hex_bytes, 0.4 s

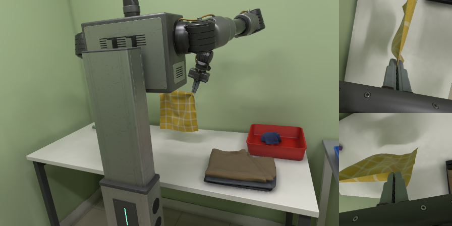R 120 295 1336, -31 94 15, 85 34 -40, 2. L -85 296 1432, 31 94 -14, -42 0 -91, 2. Base. Camera 636, -2 30 95, 100 8 0

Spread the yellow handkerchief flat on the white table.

800800800800800800F61800800800800800800FF0800800800
